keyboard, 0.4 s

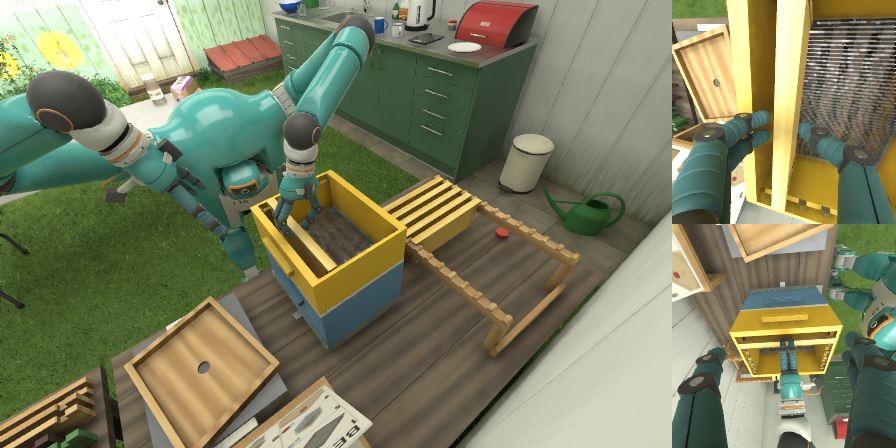R -267 342 412, 30 93 21, -57 0 82, 126, tips 0 -75 146, 12 74 146, -12 74 147. L -134 505 510, -19 97 -16, 79 24 57, 30, tips 0 24 145, 12 -23 146, -12 -23 146. Base. Camera 1528, -6 70 71, 100 8 0

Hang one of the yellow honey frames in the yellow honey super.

L> a7 r3 s5 k4 j6 index 0 -1 0
